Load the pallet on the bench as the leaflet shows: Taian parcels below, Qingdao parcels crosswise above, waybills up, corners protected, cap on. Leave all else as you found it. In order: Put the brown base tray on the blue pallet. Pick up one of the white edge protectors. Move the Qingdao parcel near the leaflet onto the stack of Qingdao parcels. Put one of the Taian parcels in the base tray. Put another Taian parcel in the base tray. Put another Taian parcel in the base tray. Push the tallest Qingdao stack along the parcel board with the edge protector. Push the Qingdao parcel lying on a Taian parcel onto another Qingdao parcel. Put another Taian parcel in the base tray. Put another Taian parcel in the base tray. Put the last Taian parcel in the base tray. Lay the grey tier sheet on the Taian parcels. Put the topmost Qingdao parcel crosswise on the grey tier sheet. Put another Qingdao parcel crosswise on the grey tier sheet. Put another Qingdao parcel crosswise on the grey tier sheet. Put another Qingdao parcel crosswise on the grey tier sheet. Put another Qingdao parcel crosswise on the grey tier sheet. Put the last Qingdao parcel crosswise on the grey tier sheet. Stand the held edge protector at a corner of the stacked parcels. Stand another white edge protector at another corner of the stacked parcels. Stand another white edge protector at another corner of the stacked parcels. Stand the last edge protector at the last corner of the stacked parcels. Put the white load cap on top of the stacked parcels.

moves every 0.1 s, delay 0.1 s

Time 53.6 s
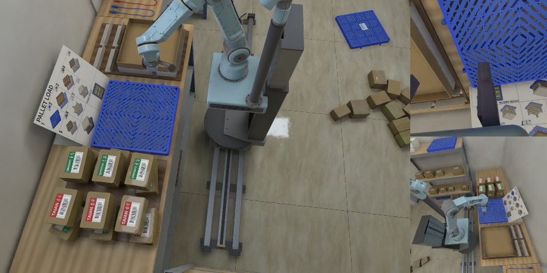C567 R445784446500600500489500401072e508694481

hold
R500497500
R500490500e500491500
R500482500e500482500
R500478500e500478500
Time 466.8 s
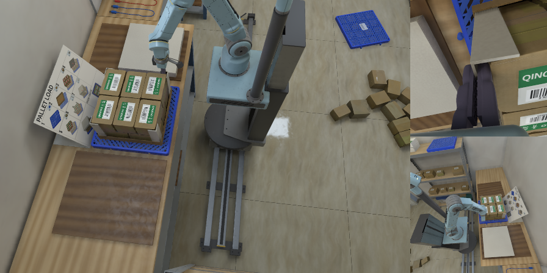C567 R452802462500600493488493401002e497685479

R500501499501500500507
R500500500
hold
hold
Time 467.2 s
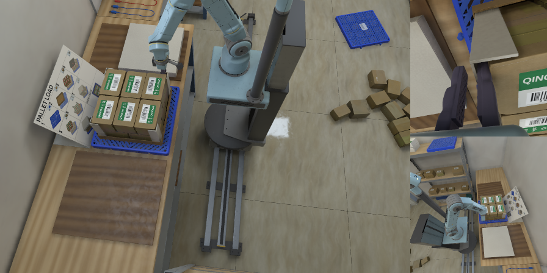C567 R452803462500600494488494401013e497685478

hold
R500486499
R498474502500500500540
R489481520500500502540
R477496542501500503540
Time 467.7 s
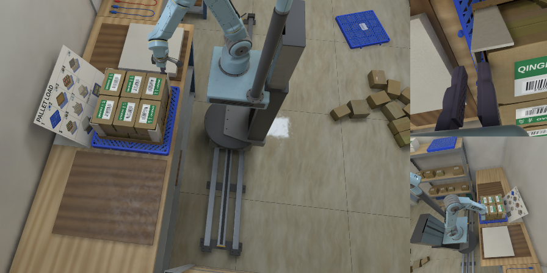C567 R451796462499600494488494401013e502683481

R471509556501500503540
R471514560501500504540
R471516560502500504540
R470516561502500504537
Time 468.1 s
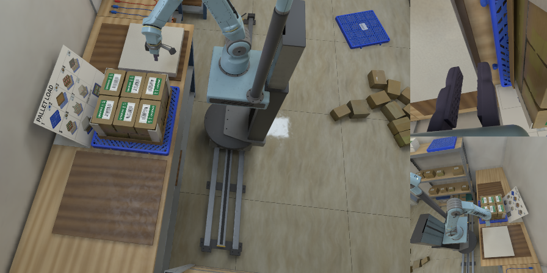C567 R439800486494600496488495401030e492687491

R470516560501500504500
R471516561501500504500
R471516560502500504500
R470516560502501504500
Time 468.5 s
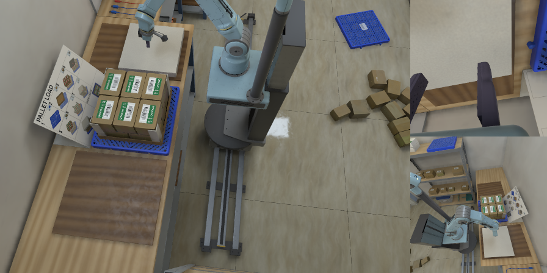C567 R426807513489599497489496401061e482695505

R470516561502501505500
R470516560501500505500
R470516560501500504500
R469517561502500504500
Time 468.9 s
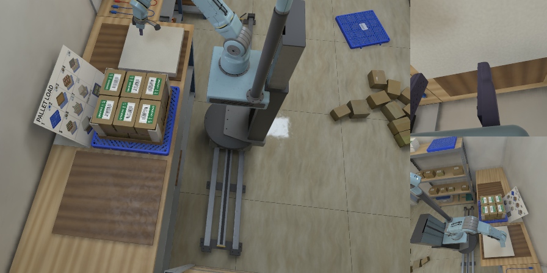C567 R413814539483598499489497401061e474706522

R470516560502500505500
R470516560501500505500
R470516559501501504500
R470516559502501504500
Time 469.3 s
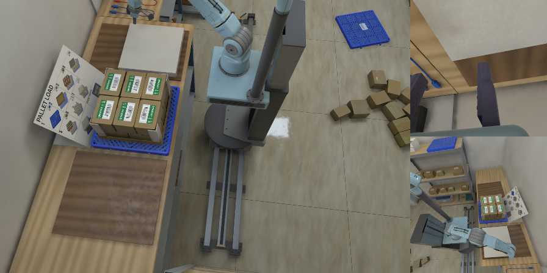C567 R401820562477597501489498401061e469718534

R472514554502500504500
R475513549501500504500
R483509532501500503500
R492503512
